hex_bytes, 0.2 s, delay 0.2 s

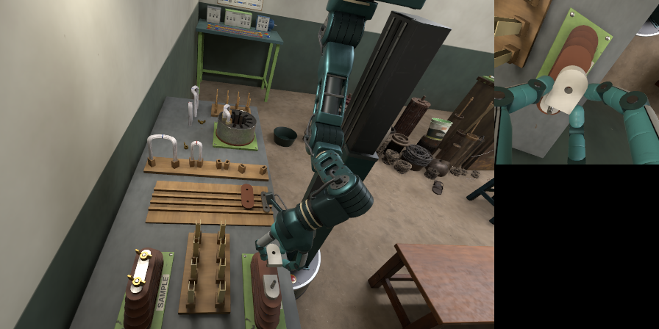R 167 536 313, -2 100 2, 100 2 8, 33, tips 0 -38 154, 16 9 153, -16 9 152. Base. Camera 699, 10 64 76, 99 -16 0

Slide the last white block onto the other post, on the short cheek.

7FA80884980C80780CE11800800800800800800800800800800800800
